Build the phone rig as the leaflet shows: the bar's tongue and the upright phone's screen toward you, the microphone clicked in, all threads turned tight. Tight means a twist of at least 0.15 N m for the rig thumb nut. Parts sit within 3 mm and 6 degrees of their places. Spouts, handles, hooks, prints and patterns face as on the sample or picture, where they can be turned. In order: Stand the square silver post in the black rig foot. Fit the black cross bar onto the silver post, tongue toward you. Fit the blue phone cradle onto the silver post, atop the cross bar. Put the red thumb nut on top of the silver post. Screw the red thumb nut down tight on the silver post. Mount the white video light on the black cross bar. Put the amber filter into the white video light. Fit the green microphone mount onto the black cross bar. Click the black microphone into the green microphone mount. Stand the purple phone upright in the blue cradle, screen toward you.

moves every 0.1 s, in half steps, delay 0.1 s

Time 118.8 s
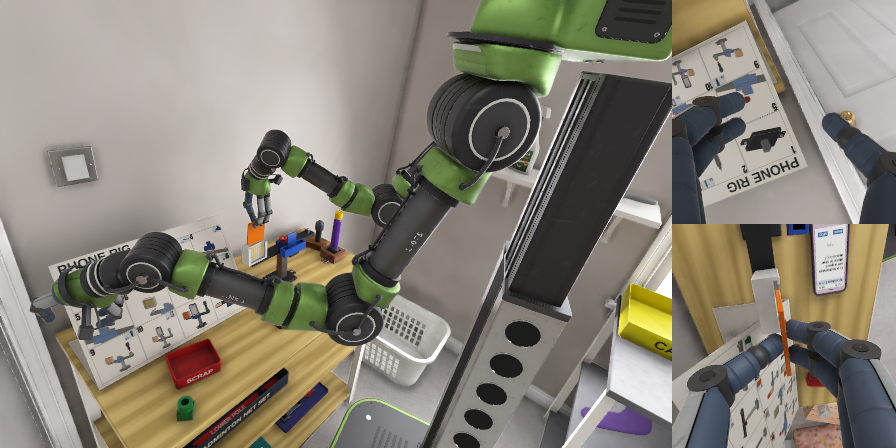C528 R459622474503600493576493435000t500493645i512508646m488509647e551598473 L398626371452583526417466455062t500540646i512461647m488461647e523606373

R505514503500502502500
R501512504
R499506506
R500502508500500500500
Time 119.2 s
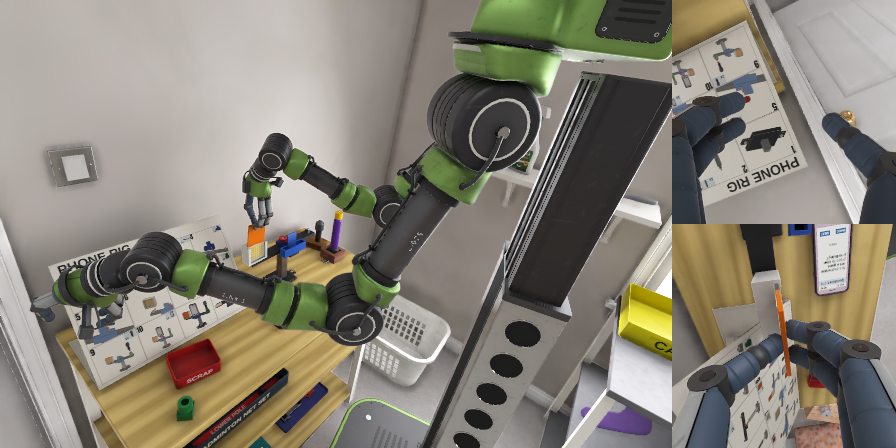C528 R459624474502600493576494435000t500493645i512508646m488509647e552598473 L398626372452583526417466455062t500540646i512461647m488461647e523606373

R505500511
R506500509502500498500
R505502503507500494500
R501504496512500491500
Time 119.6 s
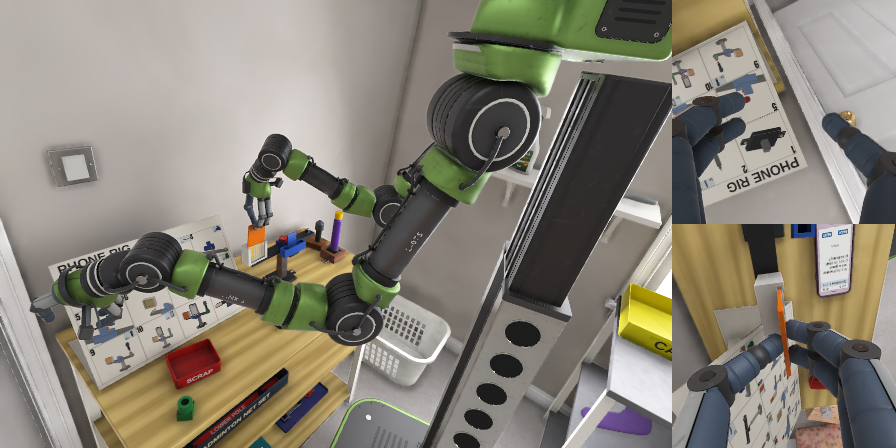C528 R459625476503600493575494435000t500493645i512508646m488509646e552598473 L398626372452583526417466455062t500540646i512461647m488461647e523606373

R498506492514500491500
R498510492512500491500
R499512496509500494500
R501514496507500494500
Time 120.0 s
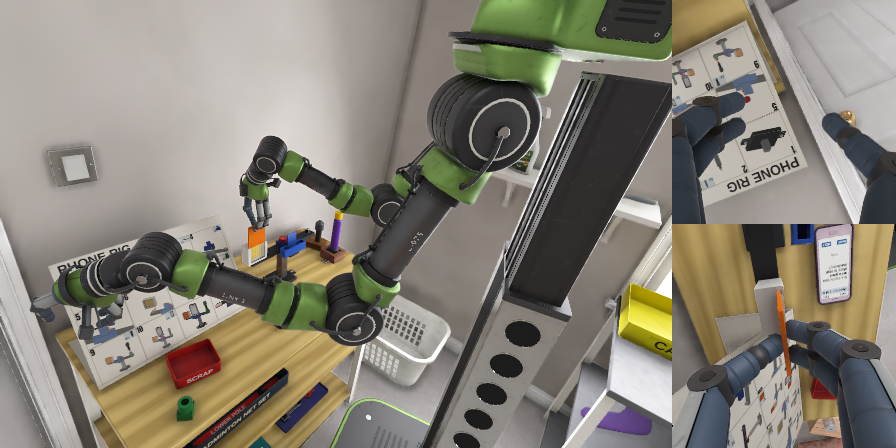C528 R459626475507600499575494434000t500493645i512508646m488509646e550597472 L398626371452583526417466455062t500540646i512461647m488461647e523606373

R502514498
R504514499
R504514501m500488494
R504514501
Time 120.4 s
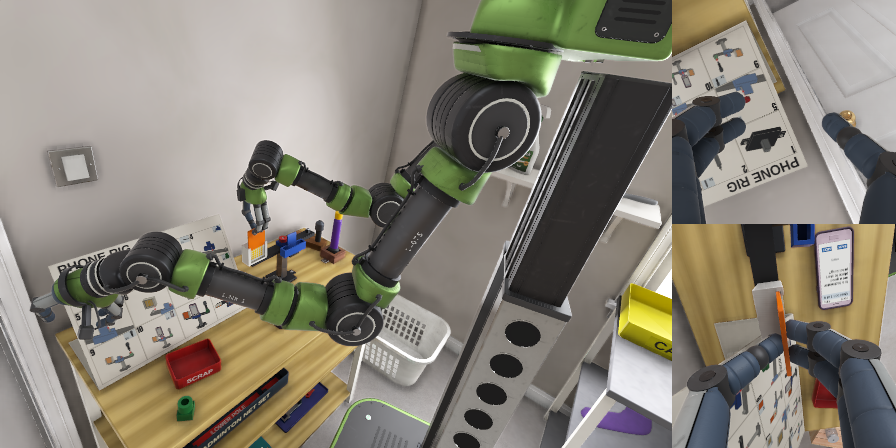C528 R459629474510599502575494434000t500493645i512508646m488509646e549596471 L398626372452583526417466455062t500540646i512461647m488461647e523606373

R502514502
R502514502
R502516502
R504516501
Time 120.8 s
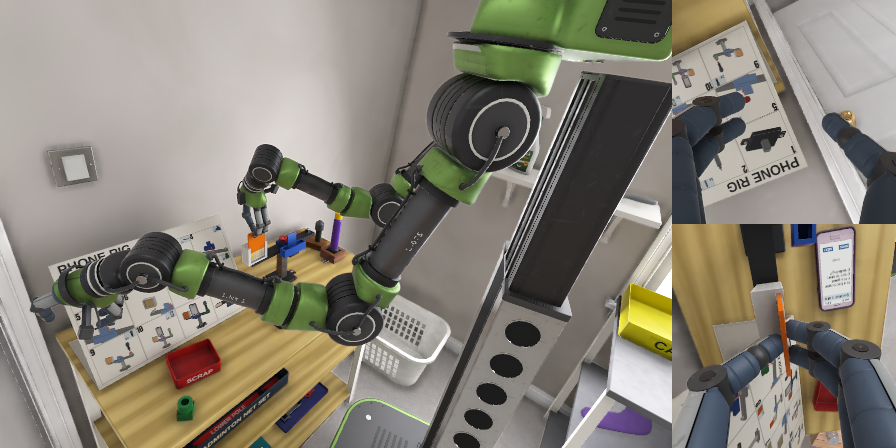C528 R459631474510599502575494434000t500493645i512508646m488508646e550597471 L398626372452583526417466455062t500540646i512461647m488461647e523606373

R504516501
R504514501
R504514501
R502514502
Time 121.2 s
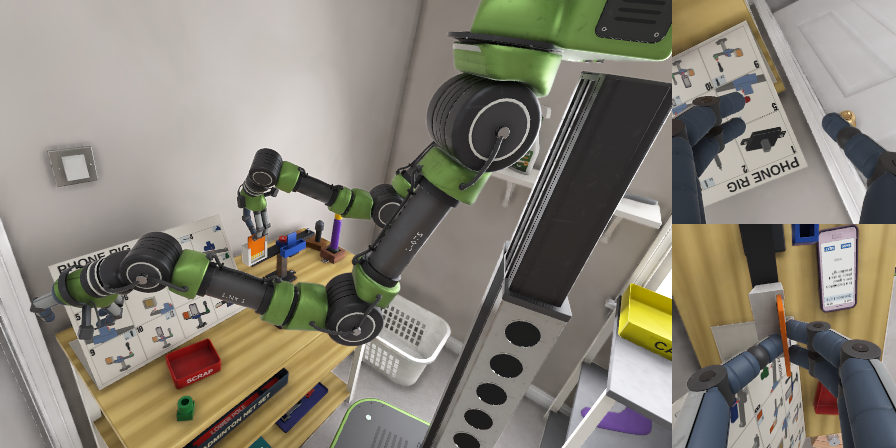C528 R459634474510599502575494434000t500493645i512508646m488509646e551597471 L398626372452583526417466455062t500540646i512461647m488461647e523606373

R503514503
R503514503
R505516503
R504516501
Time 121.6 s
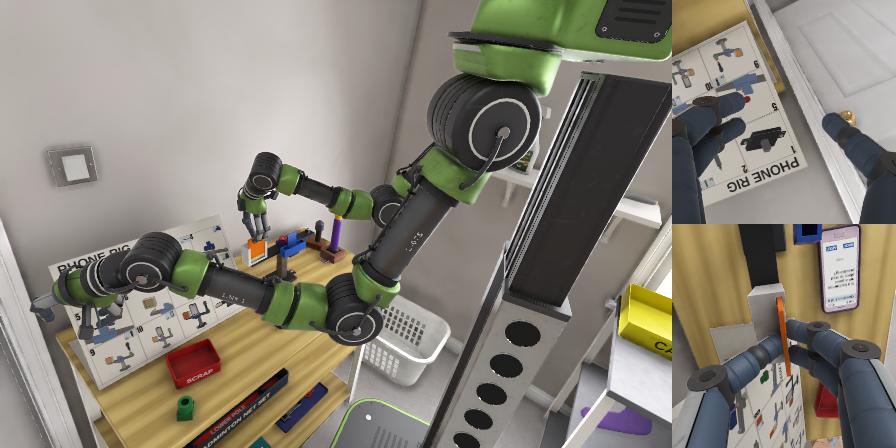C528 R459636474510599502575494434000t500493645i512508646m488509646e551598471 L398626372452583526417466455062t500540646i512461647m488461647e523606373

R504514501
R502514502
R502510502
hold
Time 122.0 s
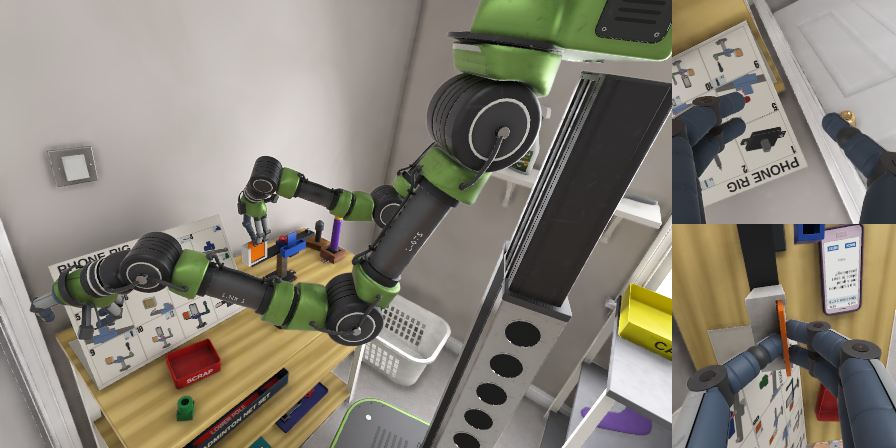C528 R459639474510599502575494434000t500493645i512508646m488509646e552598471 L398626372452583526417466455062t500540646i512461647m488461647e523606373

hold
R502500502t500511494i500489495m500489495 L521514503492502494500
R502494502t500505498i500495498m500495498 L540534505484504485500
R502474502t500499500i500501500m500501500 L567558507472506476500
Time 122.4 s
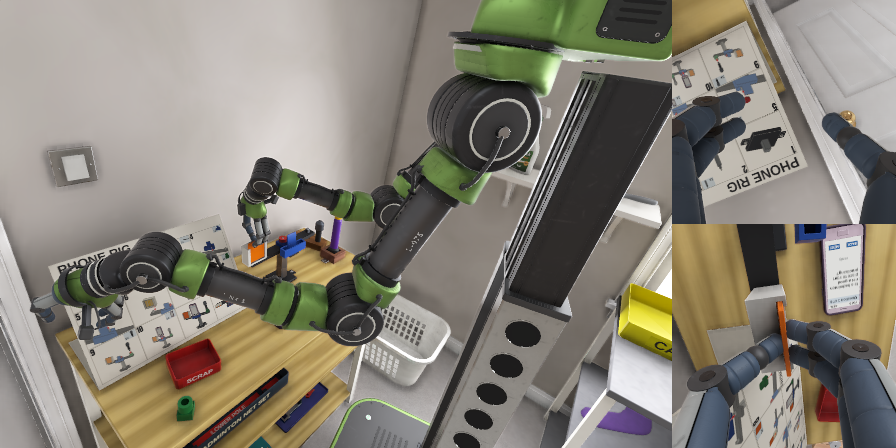C528 R459639474510599502575494434000t500493645i512508646m488509646e552598471 L399627371453584525417467456062t500540646i512461647m488461647e524607374

R505450505500502500500t500498500i500502500m500502500 L586576507462508468500
R517432531497510505500t500498500i500503500m500503500 L600588508457510463500
R533432562494520508500t500497500i500504500m500504500 L606592506454510459500
R549452596490528510500t500490500i500509500m500509500 L610596507453512457500
